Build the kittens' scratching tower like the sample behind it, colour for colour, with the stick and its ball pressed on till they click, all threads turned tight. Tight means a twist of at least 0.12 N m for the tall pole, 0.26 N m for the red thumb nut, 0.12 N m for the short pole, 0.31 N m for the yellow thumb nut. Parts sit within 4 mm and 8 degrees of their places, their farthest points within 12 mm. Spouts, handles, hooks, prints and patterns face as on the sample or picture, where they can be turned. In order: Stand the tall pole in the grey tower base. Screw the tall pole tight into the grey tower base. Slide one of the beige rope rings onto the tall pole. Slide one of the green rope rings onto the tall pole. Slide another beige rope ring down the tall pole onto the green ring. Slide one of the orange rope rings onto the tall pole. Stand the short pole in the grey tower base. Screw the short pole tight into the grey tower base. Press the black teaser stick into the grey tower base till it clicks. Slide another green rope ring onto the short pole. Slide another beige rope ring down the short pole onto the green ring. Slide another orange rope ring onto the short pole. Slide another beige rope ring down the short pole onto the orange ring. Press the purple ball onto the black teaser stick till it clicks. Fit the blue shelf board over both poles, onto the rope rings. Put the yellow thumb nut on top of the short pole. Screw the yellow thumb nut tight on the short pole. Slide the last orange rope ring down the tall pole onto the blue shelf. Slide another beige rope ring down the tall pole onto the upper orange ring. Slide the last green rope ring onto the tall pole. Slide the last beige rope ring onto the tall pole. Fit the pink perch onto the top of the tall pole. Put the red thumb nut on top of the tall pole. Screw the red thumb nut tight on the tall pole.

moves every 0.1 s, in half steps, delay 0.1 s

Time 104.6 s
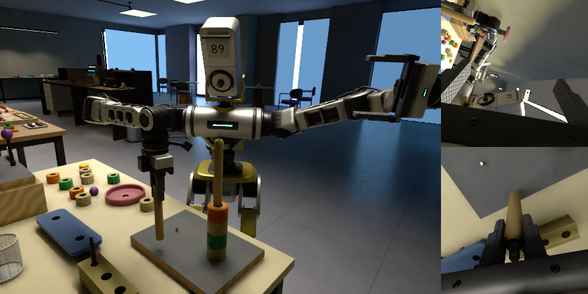C515 R460582421500600499559500419022e403530466 L575504400401498512500401486110e610521461

R552508568503478499500
R541508554501482498500
R529504537501486498500
R517502522500492500500
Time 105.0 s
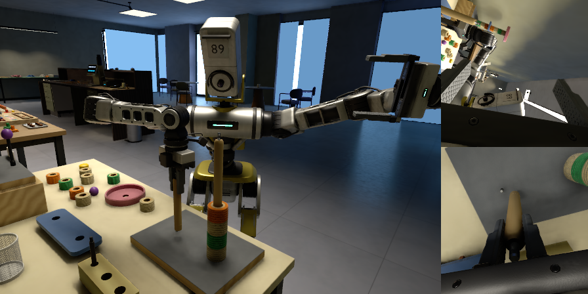C515 R470584435500600499571500429022e404530465 L575504400401498512500401486110e610521461

R508502510
R502500504
hold
hold
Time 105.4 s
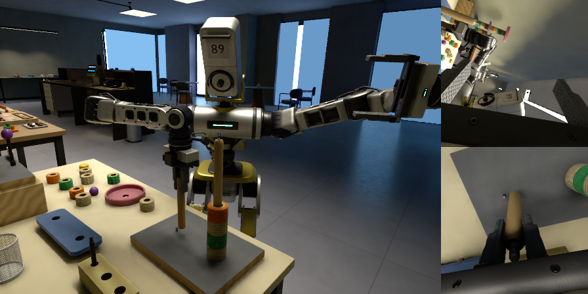C515 R471584437500600499572500431022e405530465 L575504400401498512500401486110e610521461

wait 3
R491500506
R481502514
R477504518503500499500e479498518
R479506518
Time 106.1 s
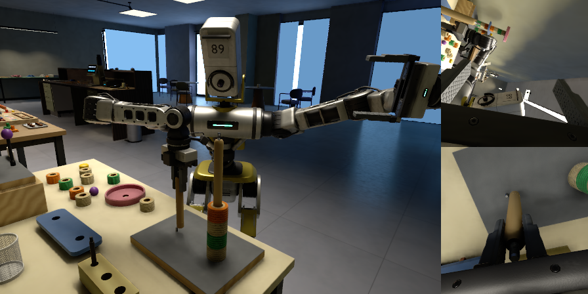C515 R469584439500600500572500431022e402530467 L575504400401498512500401486110e610521461

R488508511
R497510505
R500506500
hold
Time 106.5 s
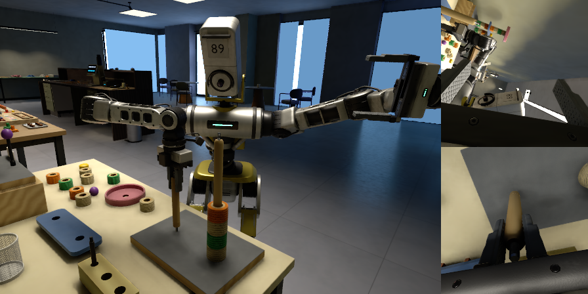C515 R467586441500600501572501431022e400530469 L575504400401498512500401486110e610521461

hold
R501502498
hold
R500504500
R500506500
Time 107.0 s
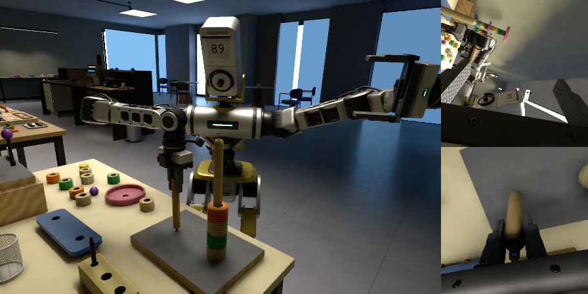C515 R467587440500600501572501431022e401531468 L575504400401498512500401486110e610521461

R500506500
R500506500
hold
hold
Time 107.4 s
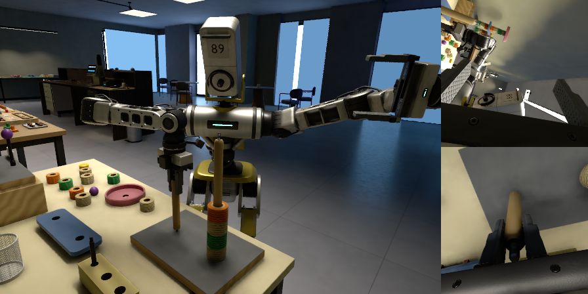C515 R467588440500600501572501431022e401531468 L575504400401498512500401486110e610521461

hold
R500504500
R500508500
R500510500
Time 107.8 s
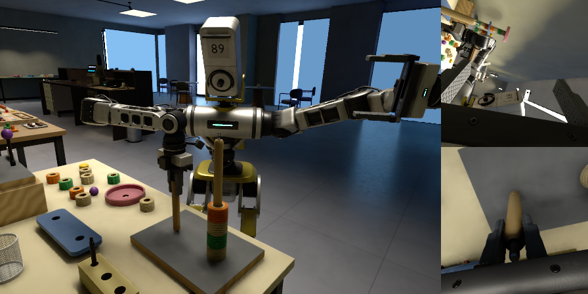C515 R467589440500600501572501431022e400532468 L575504400401498512500401486110e610521461

R499510502500506500500
R500506500500544500500
R500506500500584500500
R500506500500606500500e503486502
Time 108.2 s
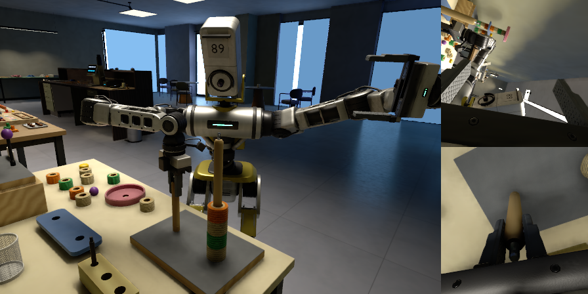C515 R467589441500600500548500412022e400532468 L575504400401498512500401486110e610521461

R500506500500610500500
R500506500500610500500
R500506500500610500500
R500506500500610500500
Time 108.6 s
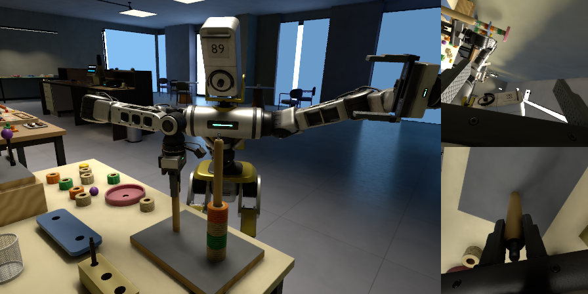C515 R467589440500600500479500402022e401529469 L575504400401498512500401486110e610521461

R500506500500610500500e503486502
R502506501502610501500
R502506501502610501500
R502506501500610500500
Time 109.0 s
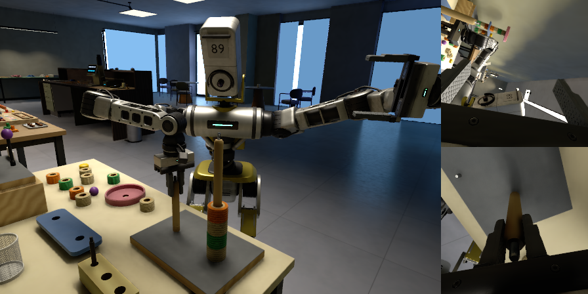C515 R467590440500600500410500456022e401526469 L575504400401498512500401486110e610521461

R501506503502610501500e506484502
R502506501502610501500
R502506501502610501500
R502506501502610501500
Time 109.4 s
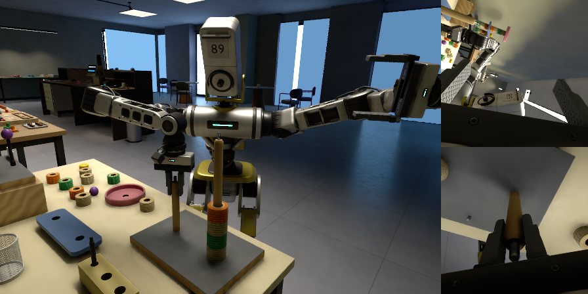C515 R467590440500600500406500535022e402523470 L575504400401498512500401486110e610521461

R502504501500610500500
R502504501500610500500e508480503
R502504501501610498500
R502504501501610498500
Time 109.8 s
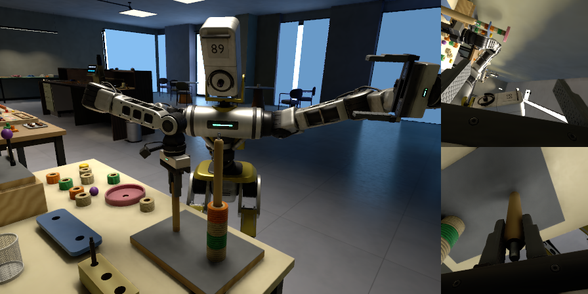C515 R467590440500600500451500587022e403521470 L575504400401498512500401486110e610521461

R502504501501602498500
R502504501501566498500
hold
hold
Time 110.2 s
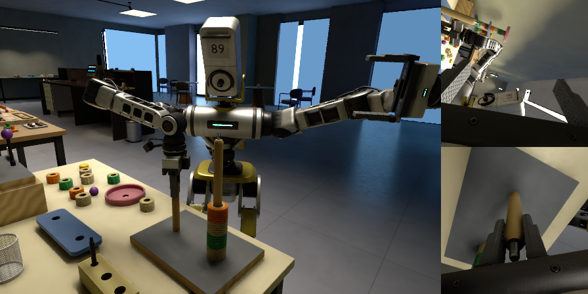C515 R466590440500600500508500600022e404518471 L575504400401498512500401486110e610521461

hold
R500502500501500498511
R500502500501492498500
R501500498500456500500e498502499
R501498498500414500500
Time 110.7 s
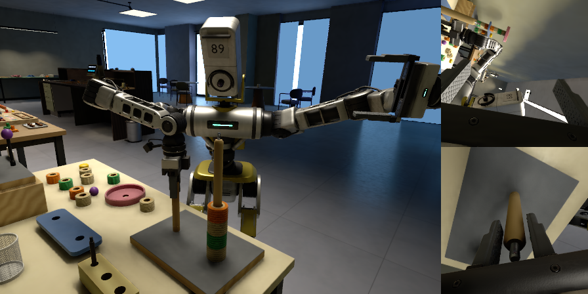C515 R466590440500600500506500600033e403518471 L575504400401498512500401486110e610521461

R500500500500394500500
R500502500500390500500
R500500500500390500500e494514498
R500500500500390500500
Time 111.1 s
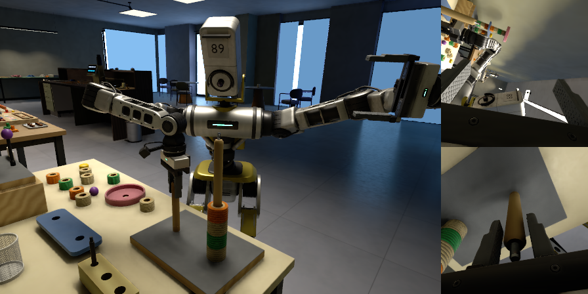C515 R467590440500600500440500580033e403521470 L575504400401498512500401486110e610521461

R500500500500390500500
R500500500500388500500
R500500500500388500500e497510498
R500500500500390500500
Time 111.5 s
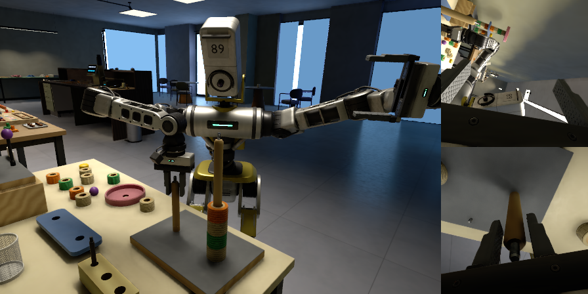C515 R467590440500600500401500510033e402525470 L575504400401498512500401486110e610521461

R500500500501390498500
R500500500501390498500
R500500500500390500500e496510500
R500500500500390500500
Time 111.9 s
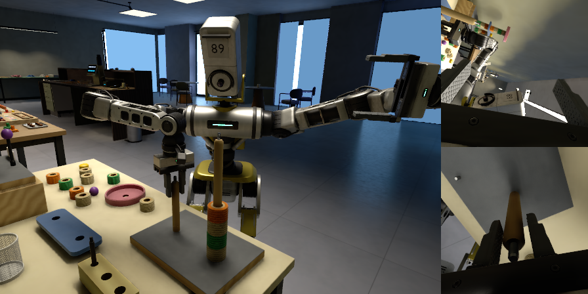C515 R466590440500600501425501434033e401528469 L575504400401498512500401486110e610521461

R500500500500390500500
R500502500500390500500
R500500500500388500500e498508499
R500500500500388500500
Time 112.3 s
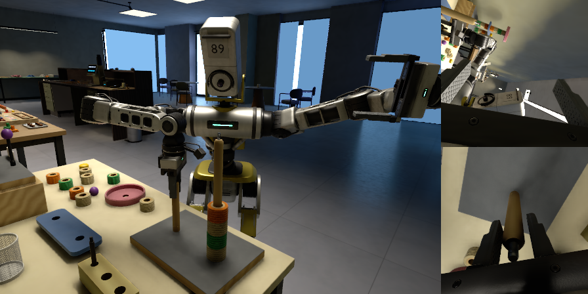C515 R467590440500600500496500400033e400530468 L575504400401498512500401486110e610521461

R500500500500390500500
R500500500500390500500e498506499
R500500500500390500500
R500500500500390500500
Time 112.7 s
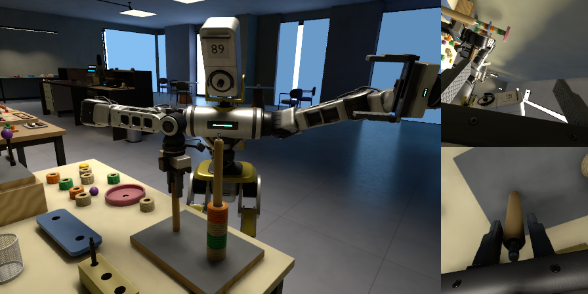C515 R467590440500600500578500437033e400532468 L575504400401498512500401486110e610521461

R500502500501390498500
R500500500501390498500
R500500500500390500500e501504498
R500500500500388500500
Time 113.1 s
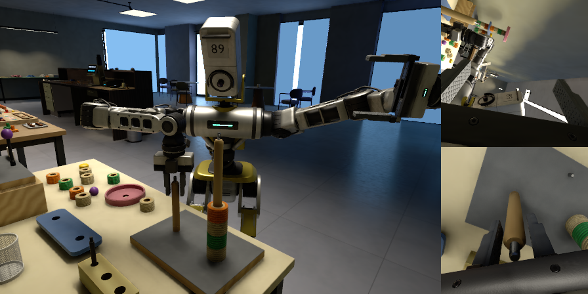C515 R467590440500600501600500503033e400535468 L575504400401498512500401486110e610521461

R500500500500388500500
R500500500500398500500
R500500500500436500500
R500500500500476500500
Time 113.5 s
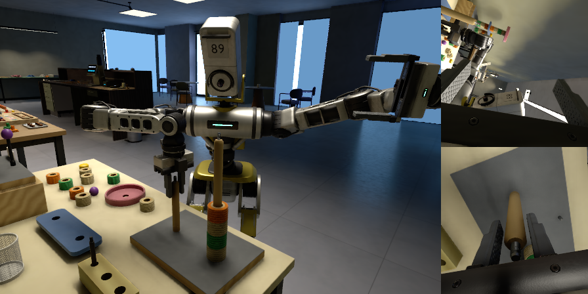C515 R466590440500600501567500574033e400537467 L575504400401498512500401486110e610521461

hold
R500500500500500500484
hold
hold
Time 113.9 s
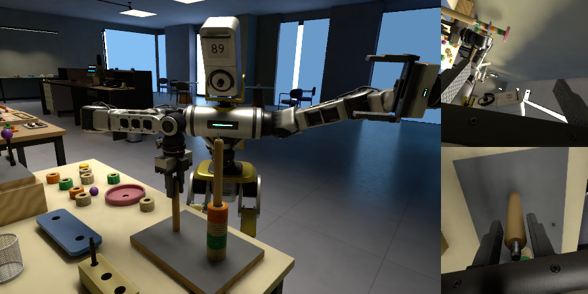C515 R466590440500600501559500581033e400537467 L575504400401498512500401486110e610521461

hold
hold
R500502500500500500493
R500502500500508500504
R500502500500546500500e502490501
